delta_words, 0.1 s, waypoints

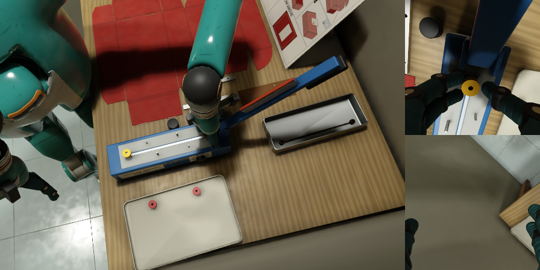R -360 544 50, -23 88 -42, 52 48 71, 126, tips 0 -75 146, 12 74 147, -12 74 147. L -23 732 275, 1 100 -1, 40 -1 -92, 21, tips 0 20 146, 12 -18 147, -12 -18 146. Base. Camera 829, -4 94 34, 100 5 0

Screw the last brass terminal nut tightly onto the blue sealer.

R left 1 down 1 near 1 L right 1 away 1 ccw 26 open 2t500501500i500499500m500500500 B500500500
